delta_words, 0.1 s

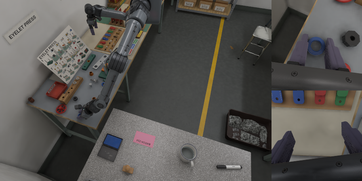R -427 984 1372, 0 100 0, -12 0 -99, 94. L -443 1089 535, -71 71 7, 9 0 100, 35. Base. Camera 1919, -3 83 56, 100 4 0

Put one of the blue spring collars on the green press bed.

R near 1 L right 6 up 26 away 16 cw 3 close 10 B500500500
